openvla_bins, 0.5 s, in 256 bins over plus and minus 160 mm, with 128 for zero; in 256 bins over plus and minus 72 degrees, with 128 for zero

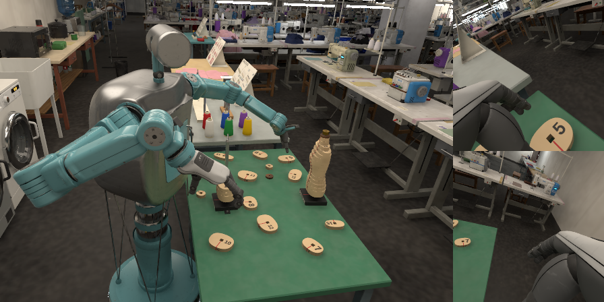R -27 104 765, 5 71 70, 96 17 -24, 96, tips 15 -11 123, 21 103 125, 4 104 125. L 324 -26 1764, 26 86 43, -3 45 -89, 86, tips 15 4 125, 21 -96 127, 4 -98 125. Base. Camera 866, 4 -89 -46

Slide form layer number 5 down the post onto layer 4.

128 128 128 128 128 128 255 128 128 128 128 128 128 128 128 128 128 155 151 130 103 114 230 128 128 128 128 128 128 128 128 128 128 128 128
